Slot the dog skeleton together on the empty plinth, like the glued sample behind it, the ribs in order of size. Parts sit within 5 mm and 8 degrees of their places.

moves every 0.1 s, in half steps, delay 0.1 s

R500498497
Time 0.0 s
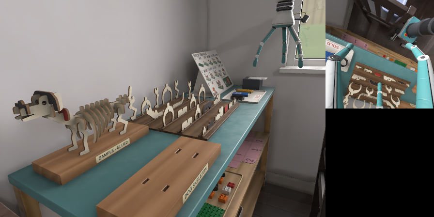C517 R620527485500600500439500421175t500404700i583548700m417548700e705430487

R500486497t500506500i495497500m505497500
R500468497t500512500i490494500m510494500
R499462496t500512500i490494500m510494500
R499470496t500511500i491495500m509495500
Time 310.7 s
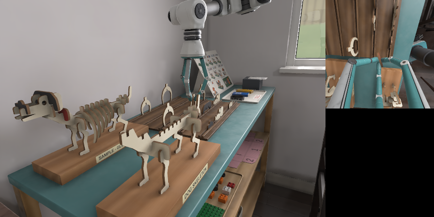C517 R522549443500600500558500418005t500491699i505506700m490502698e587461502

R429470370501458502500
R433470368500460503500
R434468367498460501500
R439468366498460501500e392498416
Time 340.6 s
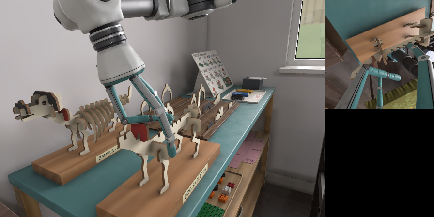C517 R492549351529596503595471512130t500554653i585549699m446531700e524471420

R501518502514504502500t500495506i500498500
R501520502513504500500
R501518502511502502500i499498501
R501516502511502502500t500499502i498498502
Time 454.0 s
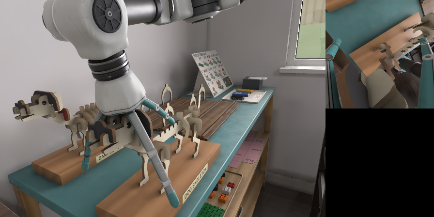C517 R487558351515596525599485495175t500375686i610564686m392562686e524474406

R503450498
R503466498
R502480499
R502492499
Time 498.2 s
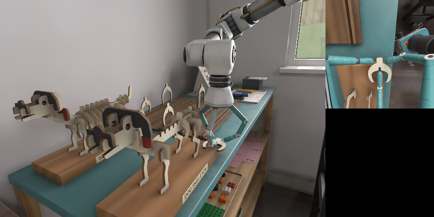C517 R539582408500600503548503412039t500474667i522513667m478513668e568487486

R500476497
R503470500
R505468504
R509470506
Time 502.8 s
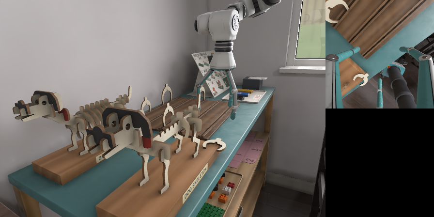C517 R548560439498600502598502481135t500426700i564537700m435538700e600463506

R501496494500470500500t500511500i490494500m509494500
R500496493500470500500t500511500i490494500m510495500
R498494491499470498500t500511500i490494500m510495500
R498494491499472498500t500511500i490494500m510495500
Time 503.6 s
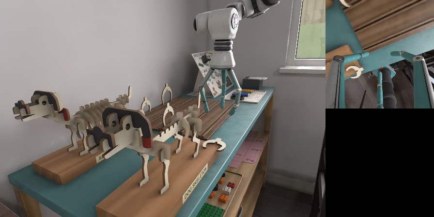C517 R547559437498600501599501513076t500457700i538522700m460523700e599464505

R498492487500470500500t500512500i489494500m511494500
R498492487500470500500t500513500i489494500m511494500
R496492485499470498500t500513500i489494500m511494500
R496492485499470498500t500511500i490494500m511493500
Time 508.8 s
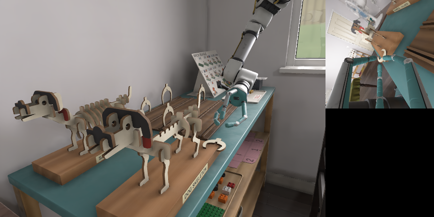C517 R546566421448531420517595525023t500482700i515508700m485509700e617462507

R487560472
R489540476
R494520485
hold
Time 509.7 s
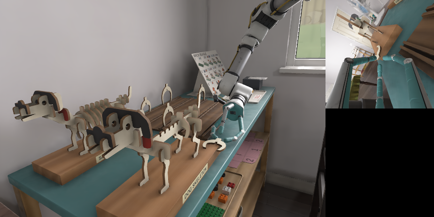C517 R544576416451528417514596524023t500482700i515508700m485509700e612477505

R489504473
R488504474
R489504478
R491502482
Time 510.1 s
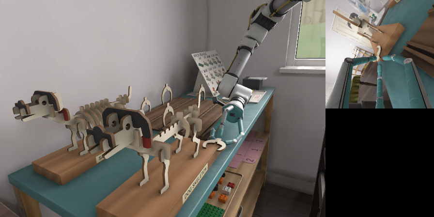C517 R542577413451527417514596524023t500482700i515508700m485509700e611479504

R495502486
hold
hold
R500498497
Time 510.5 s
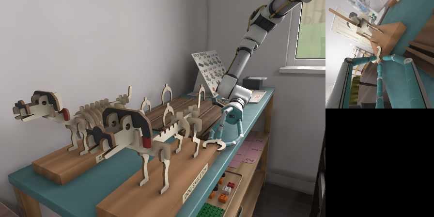C517 R541578411451528417514596524023t500482700i515508700m485509700e610480504

hold
hold
Ri490495500m510494500
hold
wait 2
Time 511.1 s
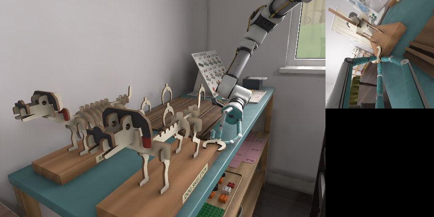C517 R541578411451528417514596524010t500482700i507504700m493504700e610480503

hold
hold
hold
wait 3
R502494499
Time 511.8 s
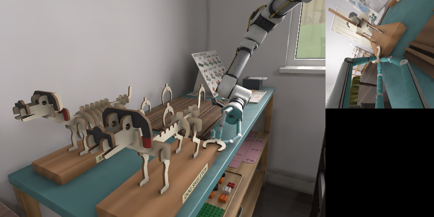C517 R541578411451528417514596524008t500482700i506504700m494504700e610480503

R502492499
R500488497
R500488497
R502486496
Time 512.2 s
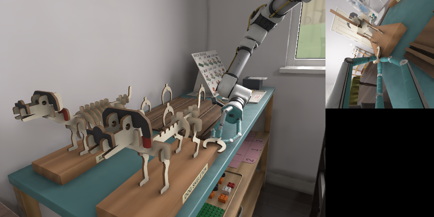C517 R541577411451528417514596524008t500482700i506504700m494504700e611480504

R502486496
R502486496
R499486496
R500488497
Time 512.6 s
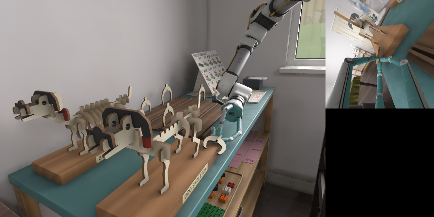C517 R541575411451528417514596524008t500482700i506504700m494504700e611478504

R500490497
hold
hold
hold
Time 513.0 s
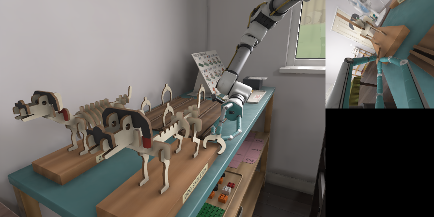C517 R541574410451528417514596524008t500482700i506504700m494504700e611477504

hold
Rt500512500
hold
hold
Rt500510498i499497499m501497499
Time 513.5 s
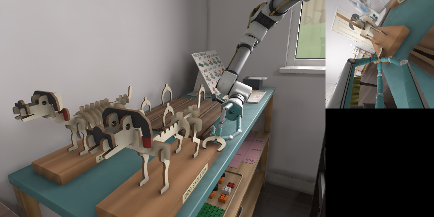C517 R541574410451528417514596524005t500489701i506505700m494505700e611477504

Rt500512497i499495499m502495498
Rt500515495i499493498m502492497
Rt500516494i498490497m503489496
Rt500517493i498487496m503487496
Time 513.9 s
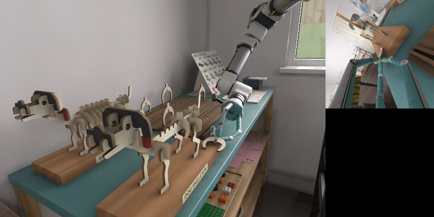C517 R541574410451528417514596524004t500492701i506506700m494506700e611477504

Rt500518492i497485496m503484496
hold
hold
hold
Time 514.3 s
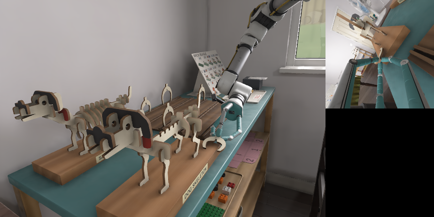C517 R541574410451527417514596524003t500491700i506505700m494505699e611477504

R505492504
R509486508
R517478522
R524474532
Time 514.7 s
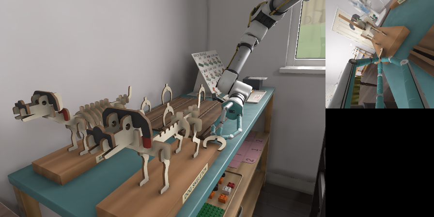C517 R541573411451528417514596524003t500491700i506504699m494505699e611477505

R532468546
R534460552502502499500
R527448539508510494500
R517434520513518488500
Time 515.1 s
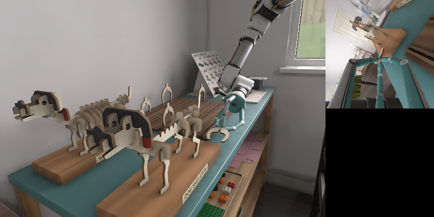C517 R546568419450528418515596524003t500491700i506504699m494504699e614469506

R510426503518526484500
R506422495521528482500
R506422491521530482500
R506420491521530482500
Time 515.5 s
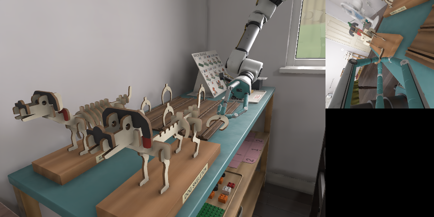C517 R546558421443541429527591531003t500491700i506504699m494504699e620454508

R506422491521532482500e559420488
R506424491523530480500
R503440490522522476500
R500456490522512473500
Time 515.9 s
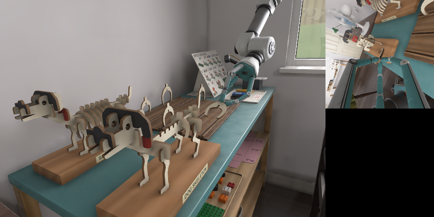C517 R546547422437555445542583536003t500491700i506504699m494504699e628440507

R496472488523504470500e547510492
R493478488524500469500
R492480486524500469500
R490482487526500468500
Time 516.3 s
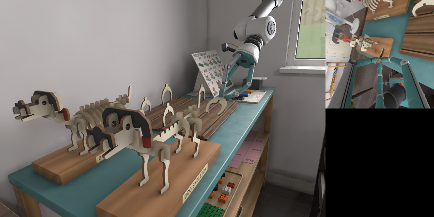C517 R546543422446571455555570545003t500491700i506504699m494504699e637440505

R490484490526500468500
R490482493527500467500
R491482494527500467500
R491482494526500468500
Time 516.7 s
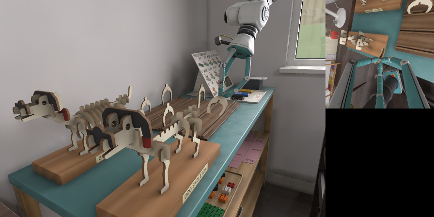C517 R545541421459585466566553554003t500491700i506504699m494504699e631446507

R489482496526500468500
R489482496526500468500
R488482494526500468500
R488482494527500469500
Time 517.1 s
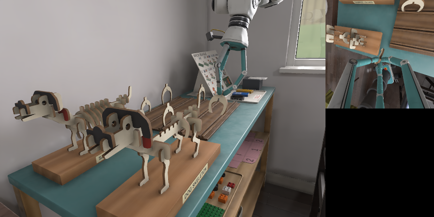C517 R545539422475595479573533560003t500491700i506504699m494504699e615454508

R486480495525494473500
R485476496522488479500
R480474500518482481500
R476474501515480484500
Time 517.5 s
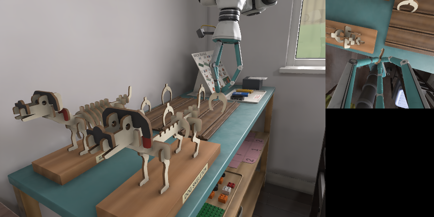C517 R543537422489599491574514565003t500491700i506504699m494504699e597462505

R470474500515478484500
R470476500515480486500
R477482500512486489500
hold
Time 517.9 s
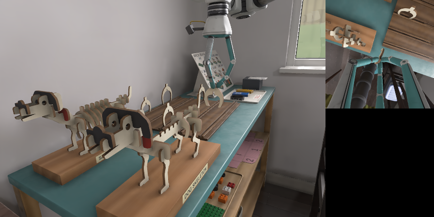C517 R539533423499600498567502574003t500491700i506504699m494504699e585465501

R496494498503496498500
hold
hold
hold
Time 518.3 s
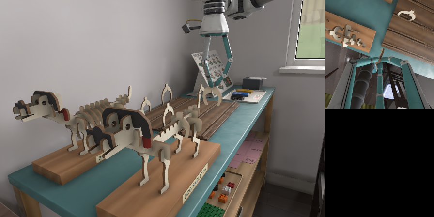C517 R538533423501600500565500576003t500491700i506504699m494504699e581465499

R502478496
R498456491
R483432470501498502500
R465422447501496502500e429484469
R442426421501492502500
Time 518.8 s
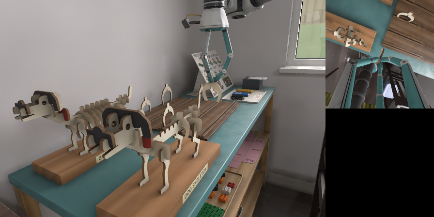C517 R537528422500600500565500576003t500491700i506504699m494504699e579464499

R428440401501490502500
R418454389501488502500
R416468383501488502500e380482408
R415482381501488502500e390472405
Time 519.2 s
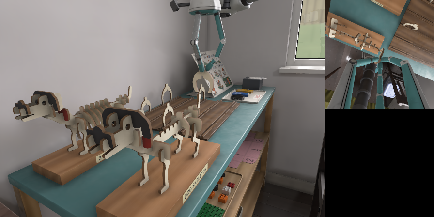C517 R526518409499600501561500579003t500491700i506504699m494504699e560463488

R416500383501488502500e404478407
R424532392502488503500
R433564408501490504500
R450590430
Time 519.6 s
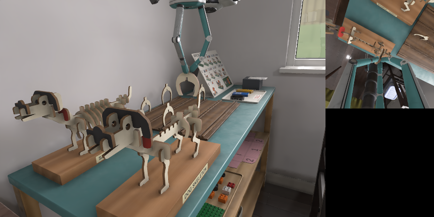C517 R513517391499600502556499583003t500491700i506504699m494504699e543460471

R468602454500496503500
R483598475
R494582485
R500554493
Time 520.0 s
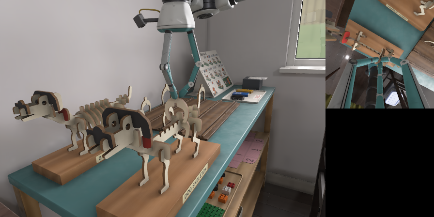C517 R506532381498600502553499585003t500491700i506504699m494504699e538467463

R502528496498500501500
hold
hold
hold
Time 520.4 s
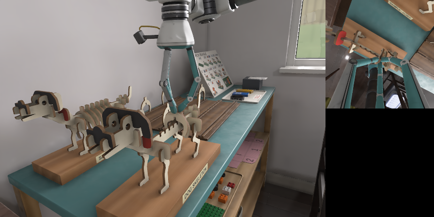C517 R506539381498600502553500585003t500491700i506504699m494504699e539470462

hold
R503498498500500503500
R506498498496498505500
R506502498
R504506499
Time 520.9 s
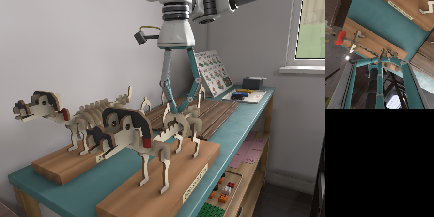C517 R506539381497600501553501585003t500491700i506504699m494504699e539471463

R503508498
R502510496
R502510496
R503510498
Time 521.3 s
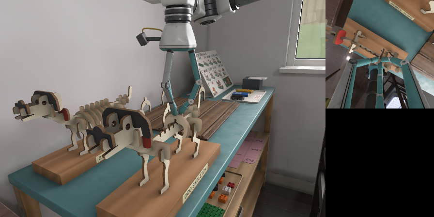C517 R506541381496600500552502585003t500491700i506504699m494504699e540471464

R502512499
R502514499
R502516499
R502518499
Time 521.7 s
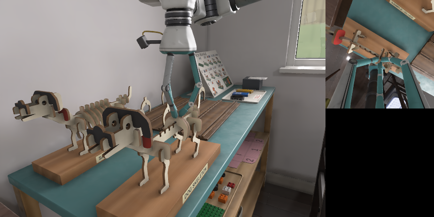C517 R506542381496600499552503585003t500491700i506504699m494504699e540472464

R502518499
R502520499t500503499i500498500m500498500
Rt500505499m500497501
Rt500508499i499496501m501496501
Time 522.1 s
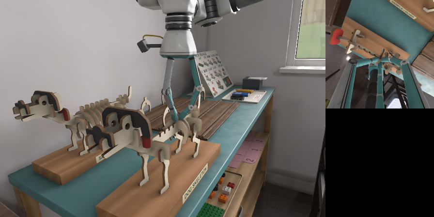C517 R506545381496600499552503585003t500491700i506504699m494504699e540473464

R503500498t500512497i499494500m501494500
R503496500t500514496i499492499m502491498
Rt500516495i498490498m503489497
hold
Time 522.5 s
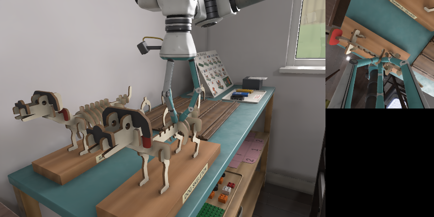C517 R506545381496600499552503585004t500491701i506506701m494506701e540474464

hold
R503498498t500501499i500499499m500499499
R503494498t500500499i500501500m500501500
R502478499t500499500i501500500m499500500
R499456506t500499500i502500500m498500500
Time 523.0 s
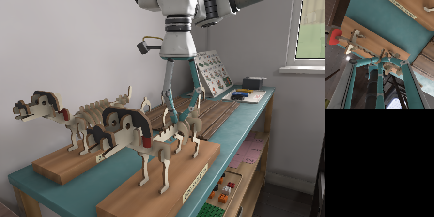C517 R506545381496600500552503585006t500490701i506506700m494506701e540473464

R494442532500508500500t500499500i503501500m498501500
R487440565500520500500t500499499i503502500m497502500
R480456596500532500500t500494499i506503500m494504500
R476478614500540500500t500493499i507503499m492504499
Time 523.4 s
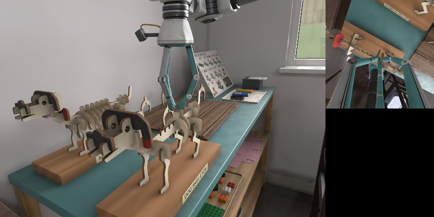C517 R504537387496600500557503582011t500488701i509507701m491507701e542470467

R474498622499546498500m495502499
R471510625499548498500t500499499i502500499m498500499
R471514625499550498500
R471516625500550500500t500501500
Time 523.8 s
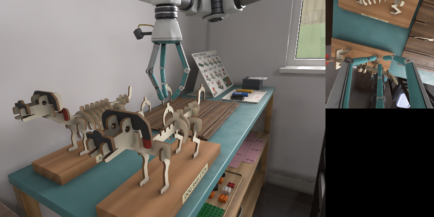C517 R500536406497600500575503566023t500481700i515509699m485509700e551468478

R471518625500550500500
R471520627500550500500e557492545
R471520627500550500500
R471518627502550499500
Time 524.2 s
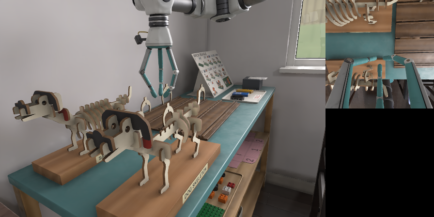C517 R494540426497600500590502542023t500482700i515509699m485509699e560468487

R473518626500550500500
R473518626500550500500
R473518626500550500500
R473518626500548500500
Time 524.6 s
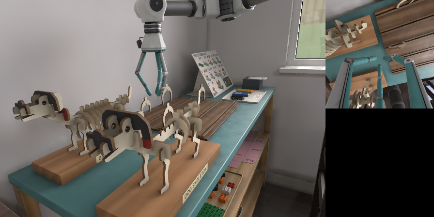C517 R489543447498600500599502516023t500482700i515509699m485509699e567467492

R471518625500548497500
R471518627500550497500
R471518627500550500500
R473518626500550500500
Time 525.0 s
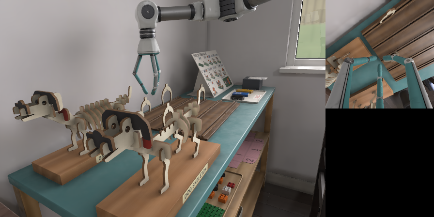C517 R484546467500600500599500489023t500482700i515509699m485509699e570468493

R473520626500550500500
R473520623502548499500
R473524621502546499500
R476524611503540500500
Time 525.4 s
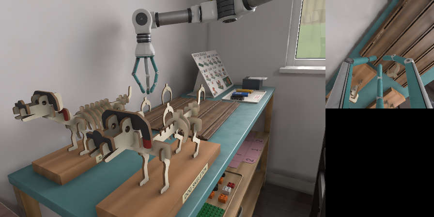C517 R479550487501600499593499463023t500482700i515509699m485509699e568468492

R482528589501528502500
R489528561501516502500
R495522534
hold
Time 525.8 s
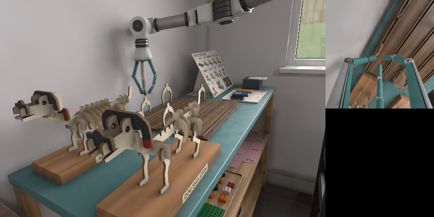C517 R475555501501600499586499449023t500482700i515509699m485509699e564470489

hold
R502498499
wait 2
R502502496
R502510496503500500500
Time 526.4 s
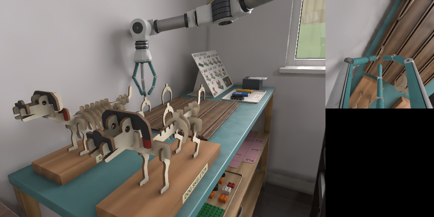C517 R475556503500600499586500449023t500482700i515509699m485509699e563471488

R502518496
R502524496
R503522498
R503516498
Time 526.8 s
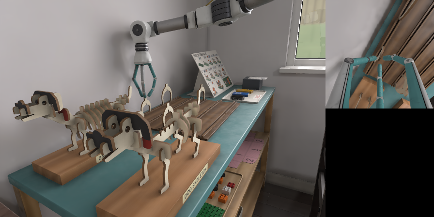C517 R475559503500600501586500449023t500482700i515509699m485509699e563472488

R503508498
hold
hold
hold
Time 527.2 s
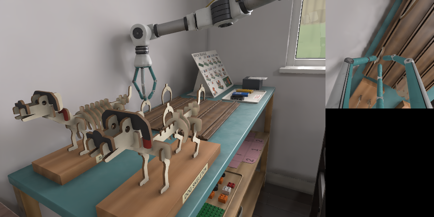C517 R475562503500600501586500449023t500482700i515509699m485509699e563473487

hold
hold
hold
R505494496
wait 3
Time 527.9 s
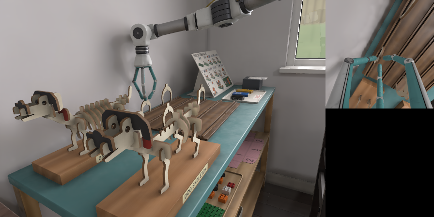C517 R475561503500600501586500449023t500482700i515509699m485509699e563473488

hold
Rt500511500i490494500m510494500
hold
hold
Rt500506499i495496500m505497500
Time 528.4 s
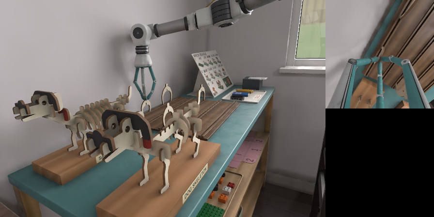C517 R475561503500600501586500449007t500490701i508506700m492506700e563473488

Rt500510498i495494499m506494499
Rt500513496i494492498m506492498
Rt500515494i494491496m506490496
Rt500517493i493489495m506489495
Rt500519492i493487494m505488494
hold
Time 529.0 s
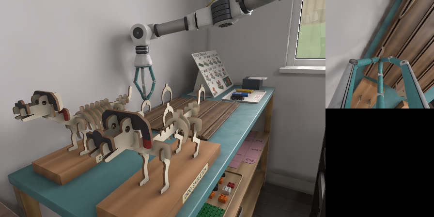C517 R475561503500600501586500449003t500491700i506505700m495505700e563473488

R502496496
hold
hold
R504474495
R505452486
